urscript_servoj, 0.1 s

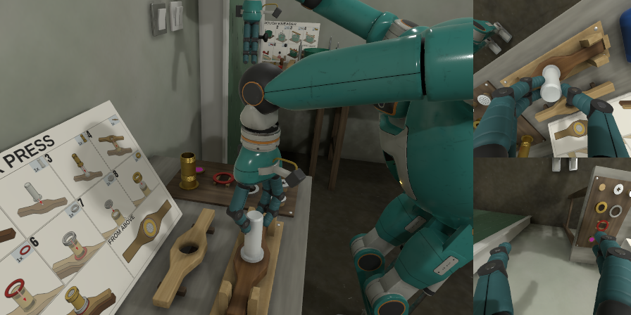R joints 124 62 -77 85 -70 102 143, 524 -174 296, 0 0 -100, 0 100 0, 126, tips 0 -75 146, 12 74 147, -12 74 147. L joints 114 87 -103 96 -75 73 75, 502 389 111, 1 0 -100, 69 73 1, 23, tips 0 20 145, 12 -19 146, -12 -20 146. Torso joints 433. Camera 518 863 473, 3 -89 -45, -100 -5 2
servoj([2.1592, 1.0761, -1.3366, 1.4773, -1.2211, 1.7781, 2.4881]) # right
rq_move(0) # right
set_thumb([0.000, -0.075, 0.146]) # right
set_index([0.012, 0.074, 0.147]) # right
set_middle([-0.012, 0.074, 0.147]) # right
servoj([1.9874, 1.5263, -1.7925, 1.6773, -1.3075, 1.2796, 1.3089]) # left
rq_move(209) # left
set_thumb([0.000, 0.020, 0.145]) # left
set_index([0.012, -0.019, 0.146]) # left
set_middle([-0.012, -0.020, 0.146]) # left
set_torso([0.433])

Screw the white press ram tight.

servoj([1.9518, 1.5255, -1.7440, 1.6818, -1.3263, 1.2989, 0.8425]) # left
rq_move(239) # left
set_thumb([0.000, 0.010, 0.141]) # left
set_index([0.012, -0.012, 0.144]) # left
set_middle([-0.012, -0.014, 0.145]) # left
